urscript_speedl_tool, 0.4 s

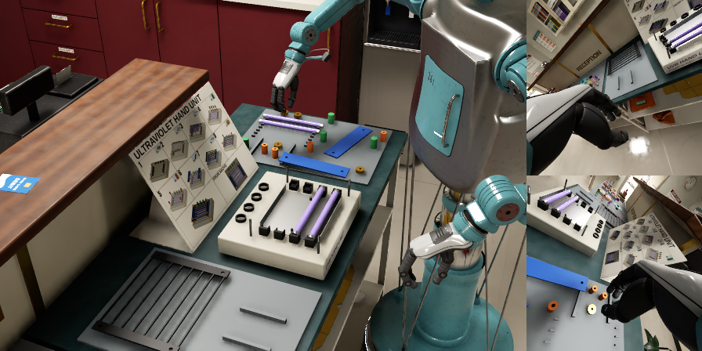R 52 917 1730, 3 100 1, -70 3 -72, 22, tips 15 29 124, 23 65 125, 7 65 125. L 296 867 917, 0 100 0, 100 0 5, 30, tips 15 -24 124, 23 -69 125, 7 -70 125. Base. Camera 1070, -1 56 83, 100 2 0

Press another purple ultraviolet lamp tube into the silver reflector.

speedl(in_tool([-0.170, -0.149, 0.022, -0.03, -0.02, -0.64]), a=5) # right
rq_move(197) # right
set_thumb([0.000, 0.000, 0.000]) # right
set_index([0.000, 0.000, 0.000]) # right
set_middle([0.000, 0.000, 0.000]) # right
speedl(in_tool([0.000, 0.000, 0.000, 0.00, 0.00, 0.00]), a=5) # left
rq_move(176) # left
set_thumb([0.000, 0.000, 0.000]) # left
set_index([0.000, 0.000, 0.000]) # left
set_middle([0.000, 0.000, 0.000]) # left
set_base([0.000, 0.000, 0.000])
